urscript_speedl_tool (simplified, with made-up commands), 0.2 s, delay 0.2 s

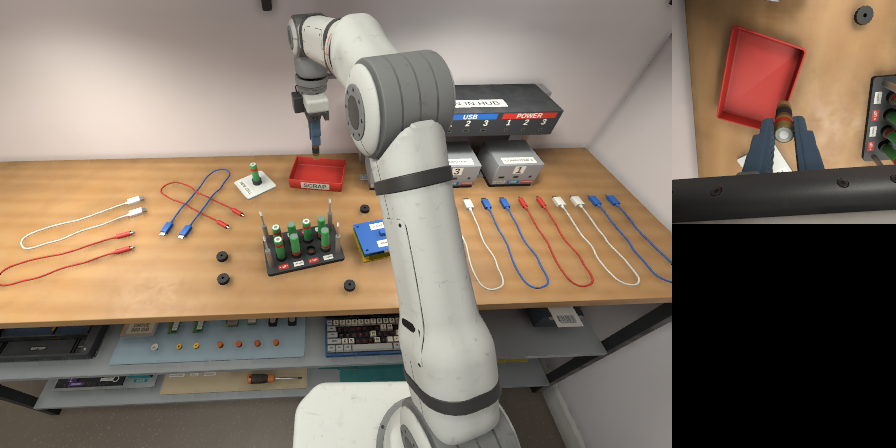R -51 421 665, 0 100 0, 26 0 -96, 17. Base. Camera 582, 0 74 67, 100 0 0

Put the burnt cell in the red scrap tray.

speedl(in_tool([0.009, -0.025, 0.103, 0.00, 0.00, 0.00]), a=5)
rq_move(227)
set_base([0.000, 0.000, 0.00])
